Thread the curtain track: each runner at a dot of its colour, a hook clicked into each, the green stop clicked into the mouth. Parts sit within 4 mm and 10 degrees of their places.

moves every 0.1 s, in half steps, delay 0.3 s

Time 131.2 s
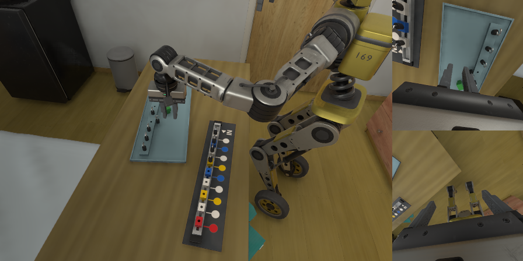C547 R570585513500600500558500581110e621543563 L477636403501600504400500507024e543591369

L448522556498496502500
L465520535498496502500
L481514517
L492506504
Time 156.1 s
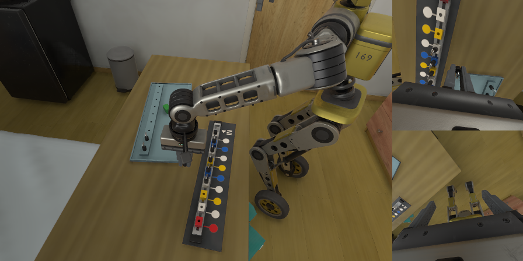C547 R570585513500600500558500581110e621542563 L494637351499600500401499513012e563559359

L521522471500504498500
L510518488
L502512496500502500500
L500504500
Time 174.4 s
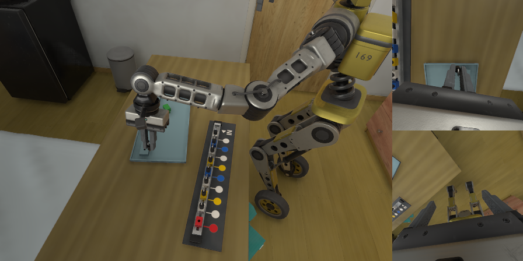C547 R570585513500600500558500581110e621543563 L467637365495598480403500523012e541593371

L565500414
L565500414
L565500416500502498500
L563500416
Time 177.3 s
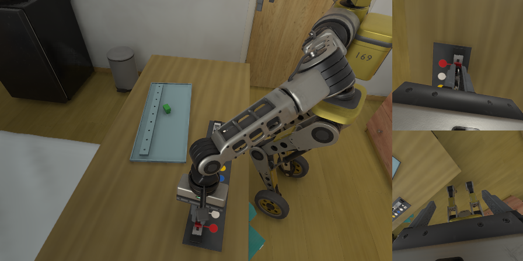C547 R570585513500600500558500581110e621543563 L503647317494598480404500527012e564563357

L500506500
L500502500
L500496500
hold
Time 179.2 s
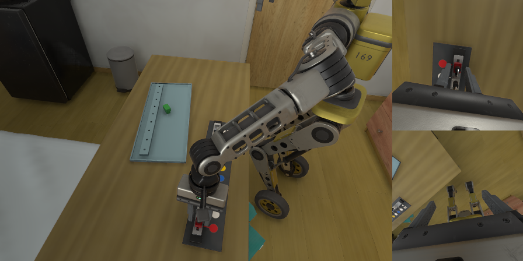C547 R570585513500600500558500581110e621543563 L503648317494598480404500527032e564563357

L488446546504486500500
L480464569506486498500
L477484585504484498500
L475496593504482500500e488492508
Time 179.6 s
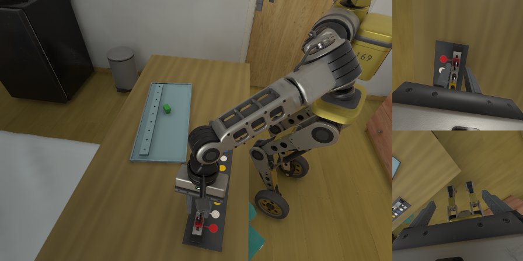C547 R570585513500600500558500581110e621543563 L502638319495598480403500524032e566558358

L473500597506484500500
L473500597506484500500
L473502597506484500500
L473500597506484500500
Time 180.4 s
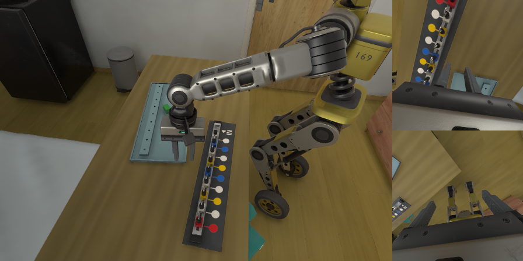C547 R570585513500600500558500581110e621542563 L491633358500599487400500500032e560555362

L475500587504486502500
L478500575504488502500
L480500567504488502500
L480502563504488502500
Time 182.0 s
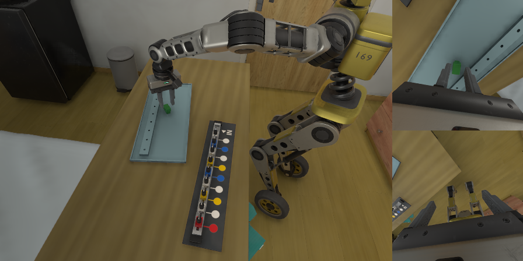C547 R570585513500600500558500581110e621542563 L472646428501600499410500457032e528560396

L500500500
hold
L500502500
L498514500
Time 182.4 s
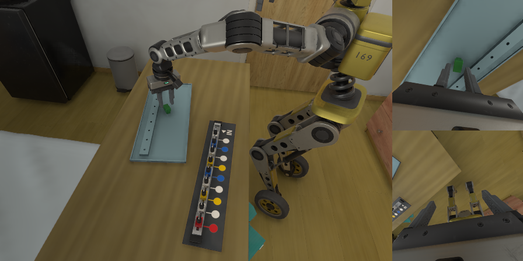C547 R570585513500600500558500581110e621542563 L472647429500600500411500454032e528561397

L498524498
L498522498
L500516500
L500510502
L500506500
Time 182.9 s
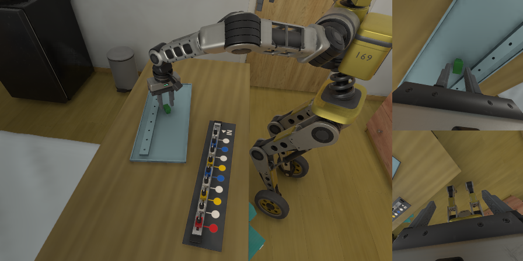C547 R570585513500600500558500581110e621542563 L471650429500600500411500454032e527562397

hold
hold
L500500500500500500468
hold
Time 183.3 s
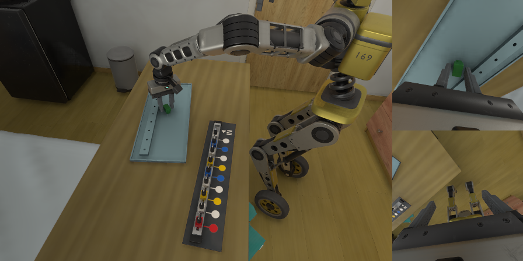C547 R570585513500600500558500581110e621542563 L471652429500600500411500454032e527563398

hold
hold
hold
hold
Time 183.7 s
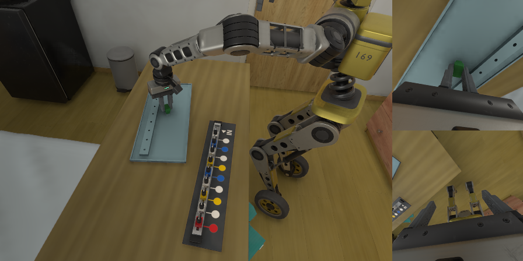C547 R570585513500600500558500581110e621542563 L471652429500600500411500454021e527563398

L500488500
L502474500
L510464496500506500500
L522462487500514500500
L541474477500520500500
L561488466500524500500
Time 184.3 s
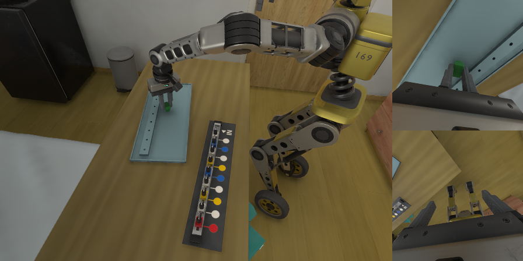C547 R570585513500600500558500581110e621542563 L472649429500600500411500455021e527562397

L575498460498524500500e549510414
L581500457498524498500
L567500464500520498500e549548420
L549500474500516498500e542550439
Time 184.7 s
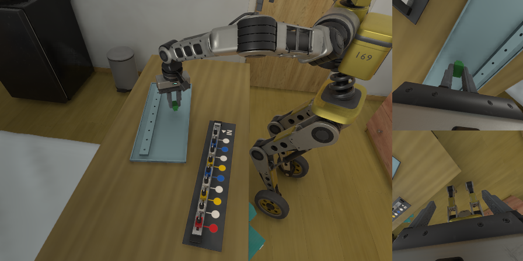C547 R570585513500600500558500581110e621542563 L482644423499600500405499469021e534558386

L541502479500514498500e535520461
L543502479498514500500e531476479
L557498470498518500500e538432491
L573498460500522498500e552414494
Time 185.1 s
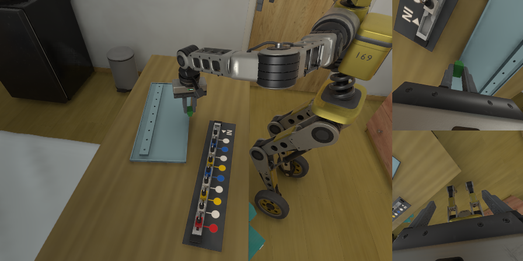C547 R570586513500600500558500581110e621542563 L495644416500600500401500483021e544567369

L577500457500522498500
L573504462500524498500
L555510470500526498500
L535514481500524500500
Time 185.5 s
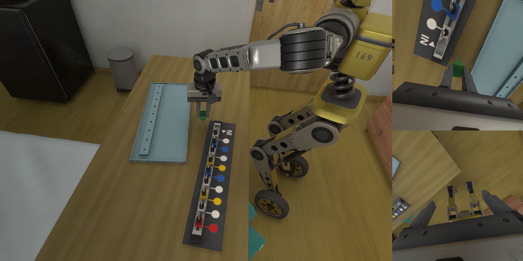C547 R570586513500600500558500581110e621542563 L509644410500600500400500498021e553556366

L516514489500516500500
L504512498500508500500
L500508500500504498500
hold
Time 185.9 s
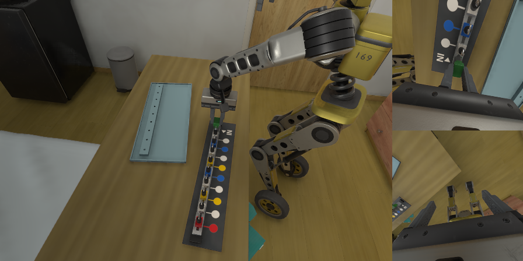C547 R570585513500600500558500581110e621543563 L519646404500600500401500516021e562547365

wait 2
L500502500
L500506500
L500510500
L500512500
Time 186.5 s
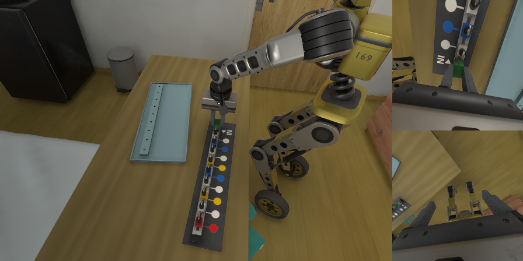C547 R570585513500600500558500581110e621543563 L519647404500600500402500519021e561548365

L500512500
L500510500
L500510500
L500512500
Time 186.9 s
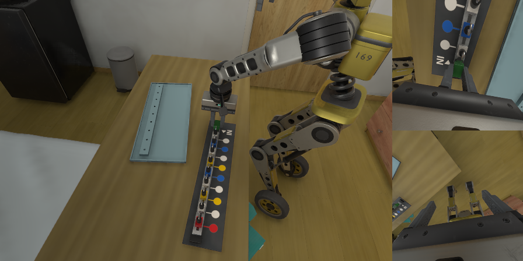C547 R570585513500600500558500581110e621543563 L519649404500600500402500519021e560549365

L500512500500500502500
L500514500
L500520500
L500522500
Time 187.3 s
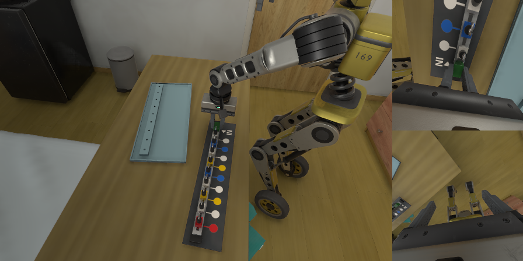C547 R570585513500600500558500581110e621542563 L519651404500600500402500518021e559550365

L500516500
L500512500
L500508500
L500502500
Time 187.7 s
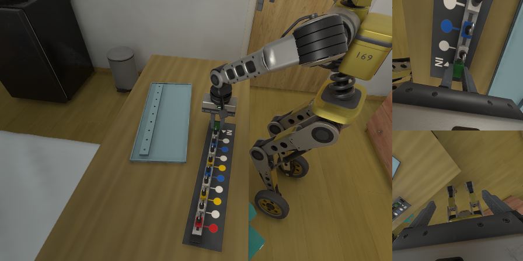C547 R570585513500600500558500581110e621542563 L519652404499600500402499519021e559551365

L500498500
hold
hold
hold
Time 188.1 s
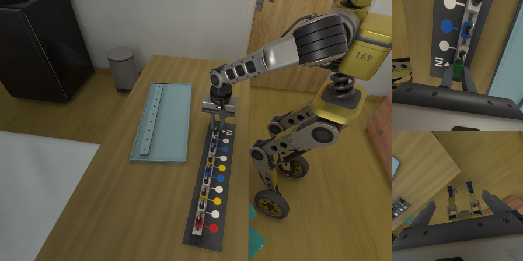C547 R570585513500600500558500581110e621543563 L519652404500600500402500519021e559550365

L500500500500500500540
hold
hold
hold
L500498500
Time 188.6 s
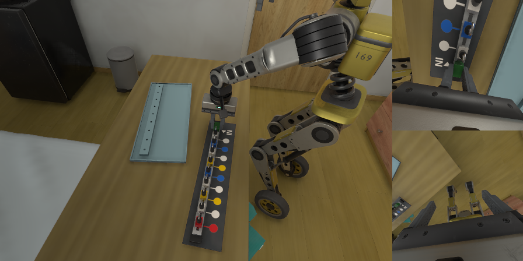C547 R570585513500600500558500581110e621542563 L519652404499600500402500519028e559550365

L500488500
L500472500
L498448500
L494428498
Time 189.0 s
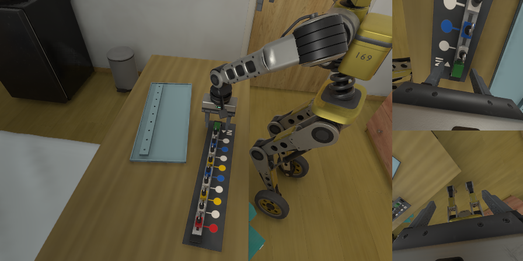C547 R570585513500600500558500581110e621542563 L519651404500600500402500518061e559550365

L492416496
L492412494
L490422494
L490436494
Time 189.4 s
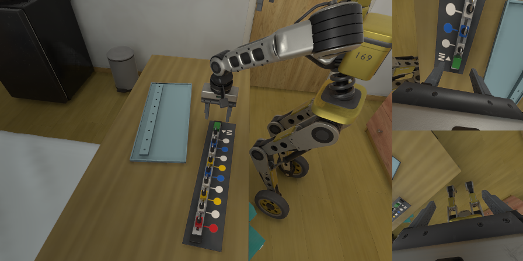C547 R570585513500600500558500581110e621543563 L519638404499600500402499519061e565545365

L490460494
L490482496
L490496496
L494502496
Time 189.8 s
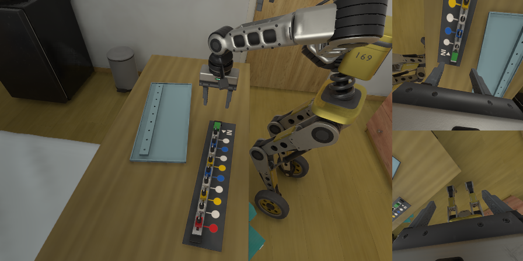C547 R570585513500600500558500581110e621543563 L516622402499600500402499519061e572540365

hold
hold
L500502500
hold
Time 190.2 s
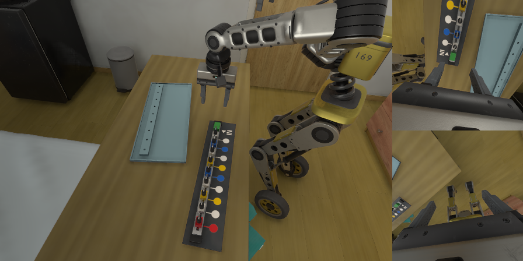C547 R570585513500600500558500581110e621543563 L515621402500600500402500519061e572540365

hold
hold
hold
hold
hold
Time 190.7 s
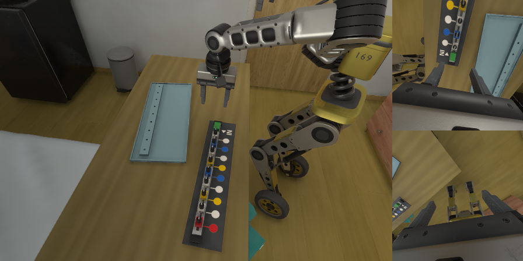C547 R570585513500600500558500581110e621543563 L515622402500600500402500519061e572540365

hold
hold
hold
hold
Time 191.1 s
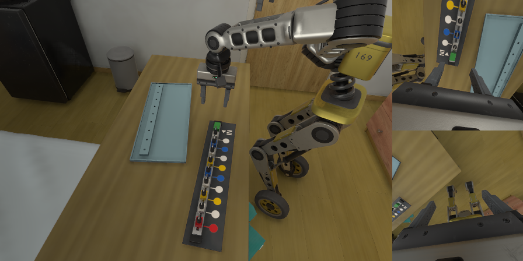C547 R570585513500600500558500581110e621543563 L515622402500600500402500519061e572540365

done
